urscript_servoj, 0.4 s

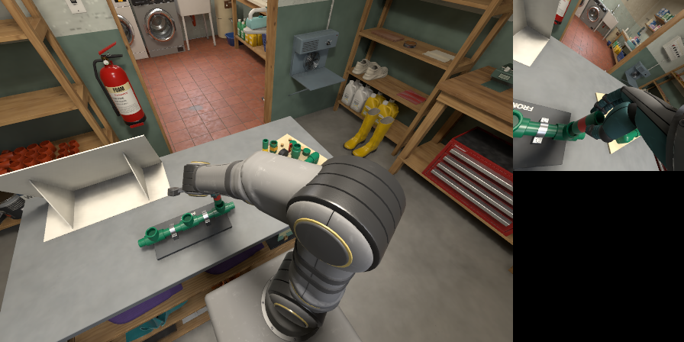R joints -32 -6 -10 134 -50 39 89, 410 59 975, 0 0 -100, 86 -50 0, 18, tips 12 24 104, 20 54 105, 6 55 105. Torso joints 542. Base. Camera 9 123 1511, 58 -30 -75, -46 -89 0
servoj([-0.5521, -0.1083, -0.1698, 2.3384, -0.8810, 0.6832, 1.5478])
rq_move(199)
set_thumb([0.012, 0.024, 0.104])
set_index([0.020, 0.054, 0.105])
set_middle([0.006, 0.055, 0.105])
set_torso([0.542])
set_base([0.000, 0.000, 0.0000])

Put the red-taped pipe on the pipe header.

servoj([-0.5431, -0.0815, -0.1593, 2.3710, -0.9638, 0.6454, 1.6451])
rq_move(247)
set_thumb([0.015, 0.041, 0.098])
set_index([0.019, 0.045, 0.102])
set_middle([0.005, 0.046, 0.102])
set_base([0.000, 0.000, -0.0001])
